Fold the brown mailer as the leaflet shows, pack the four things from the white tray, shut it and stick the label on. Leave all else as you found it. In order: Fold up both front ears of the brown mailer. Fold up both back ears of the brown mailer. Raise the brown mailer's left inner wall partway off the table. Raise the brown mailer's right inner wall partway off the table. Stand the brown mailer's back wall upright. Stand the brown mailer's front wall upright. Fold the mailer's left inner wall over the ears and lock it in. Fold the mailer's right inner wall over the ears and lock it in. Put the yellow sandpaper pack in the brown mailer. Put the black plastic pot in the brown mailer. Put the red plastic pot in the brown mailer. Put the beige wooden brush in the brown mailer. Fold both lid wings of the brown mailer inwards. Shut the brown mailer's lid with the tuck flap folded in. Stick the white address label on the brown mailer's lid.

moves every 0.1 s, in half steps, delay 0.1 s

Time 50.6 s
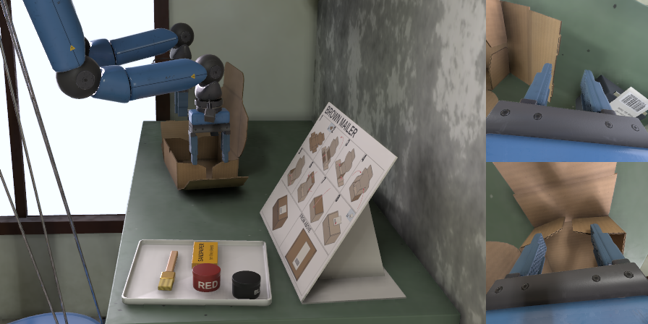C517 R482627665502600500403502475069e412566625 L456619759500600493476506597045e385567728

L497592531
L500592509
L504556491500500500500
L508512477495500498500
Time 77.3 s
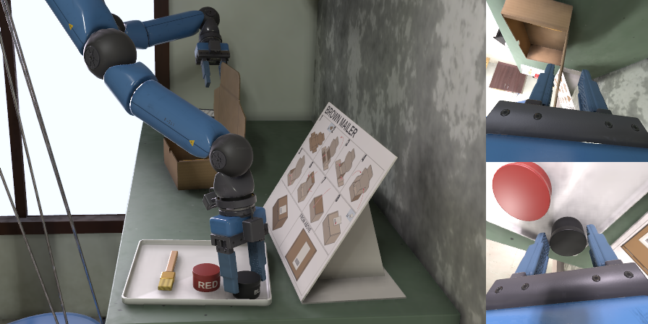C517 R503639525512598488571500571055e438546575 L483593744514573433597505525038e406555742

R500498500500500500497
hold
R500500500500500500497
hold
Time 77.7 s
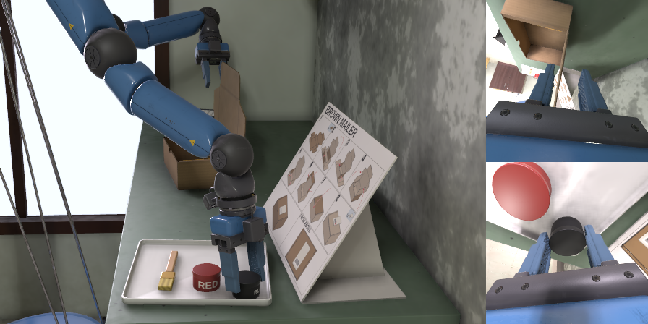C517 R503639525512598488571500571051e438546575 L483593744514573433597505525038e406555742

R500500500500500500497
hold
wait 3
R500466500
R500430500
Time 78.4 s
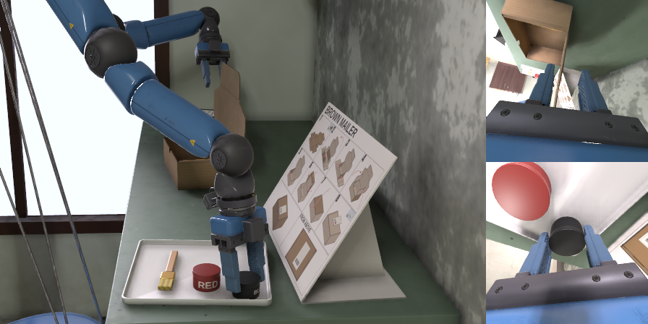C517 R503637525512598488571500571051e437548576 L483593744514573433597505525038e406555742

R497416504
R494418531500494500500
R491424567500488500500
R486452599500482500500
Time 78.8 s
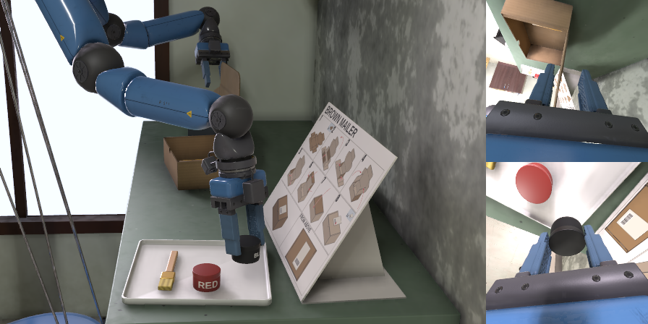C517 R502619532513598488568500574051e429556584 L483593744514573433597505525038e406555742

R483482619501478502500
R481498627501476502500
R481500627500474500500
R481500627500474500500
